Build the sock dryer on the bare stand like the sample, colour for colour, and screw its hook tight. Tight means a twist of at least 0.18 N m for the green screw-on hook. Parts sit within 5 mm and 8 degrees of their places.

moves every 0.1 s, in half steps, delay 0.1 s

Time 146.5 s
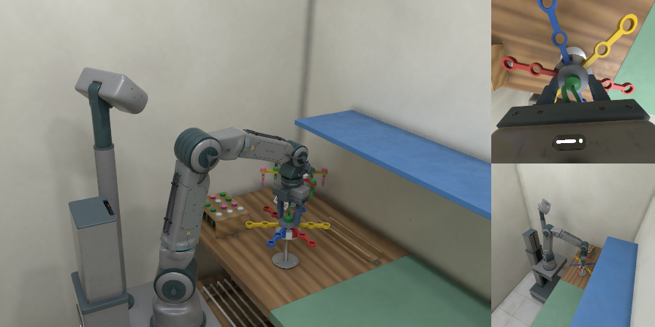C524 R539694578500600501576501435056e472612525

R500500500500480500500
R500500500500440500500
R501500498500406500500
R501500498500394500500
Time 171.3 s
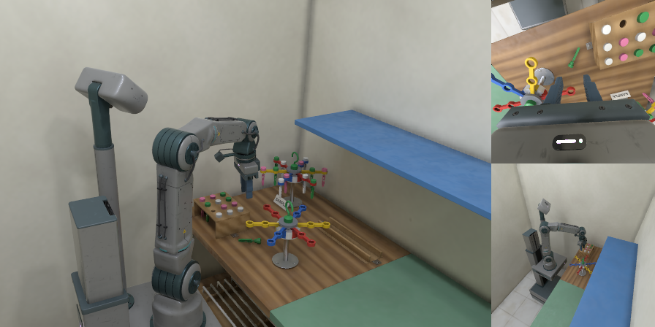C524 R505686601506600504470498595038e459611522

R498586512498538506500
R498586514498538506500
R498586514499538504500
R498586512499536504500
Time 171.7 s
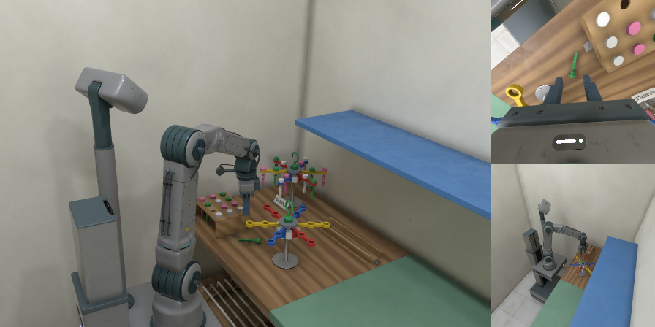C524 R505703603503600502497498600038e462612530

R499584510499532504500
R500578508499524504500
R499560504499514502500
R499540502
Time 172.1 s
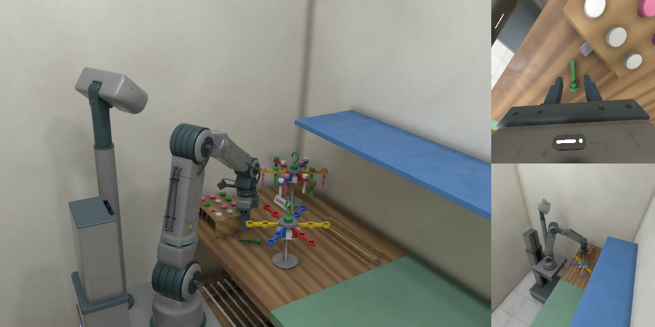C524 R504720605500600500517500598038e467613539

R500518500
R500506500
hold
hold
R499510498502500501500
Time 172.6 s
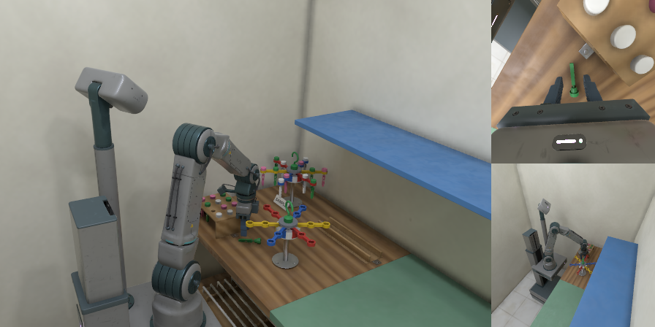C524 R504724605500600500518500598038e468614542

R499520498
R499536498
R500544500
R500540500
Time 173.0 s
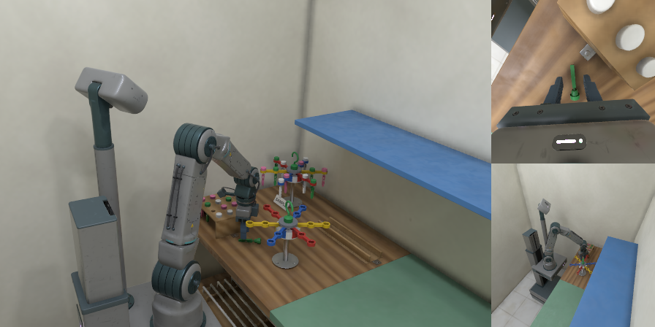C524 R504727605500600501518499598038e469615544

R500526500
R500512500
hold
hold
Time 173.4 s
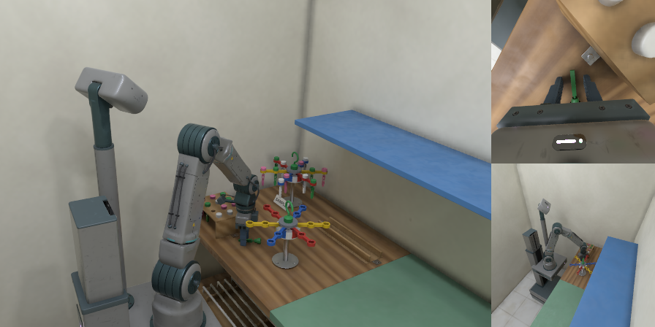C524 R504733605500600501518499598038e471616547

R500500500500500500462
hold
hold
hold
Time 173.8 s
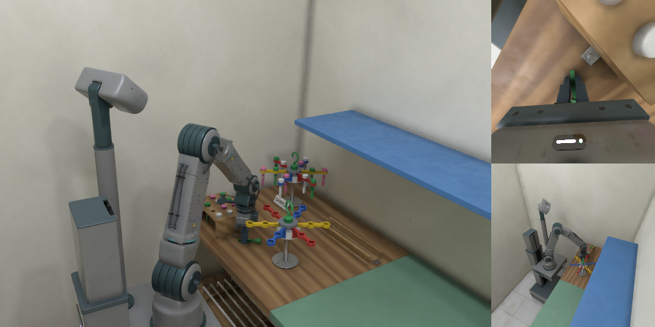C524 R504734605500600501518499598007e471616547

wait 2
R500486500
R496468499500496500500
R484442497500480500500
R470424495500462500500
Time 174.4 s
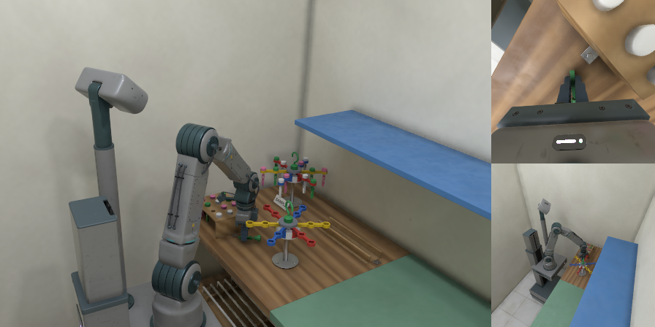C524 R503730605500600501516499599007e470615545

R468420496500446500500
R477434501500438500500
R498478506498438499500
R515522505498442499500
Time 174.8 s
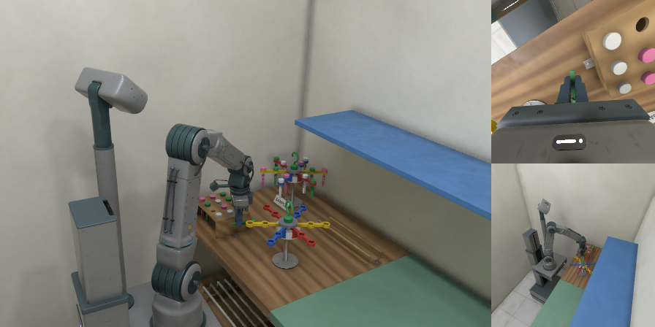C524 R498715605500600501478499598007e465613536

R529562502498448499500
R530578499500456500500
R521570498501470498500
R511546499501486498500
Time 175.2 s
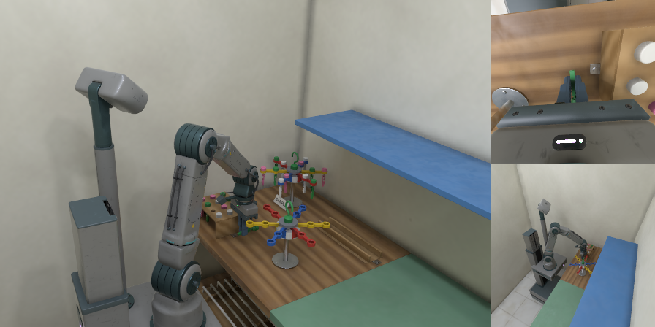C524 R503727605499600500447499584007e469614542

R502522499
hold
R500500500500500500500
hold
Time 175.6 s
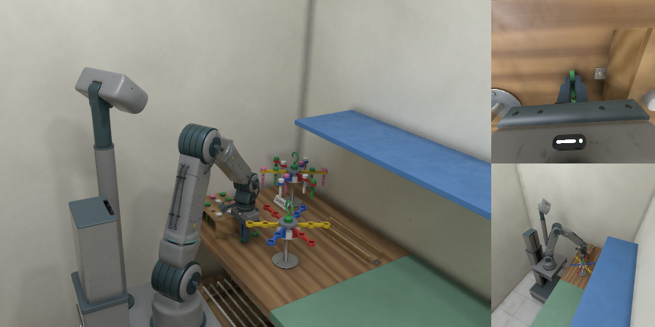C524 R504732605500600501444500583007e471616545

R500500500
R500504500
R500508500
R500510500
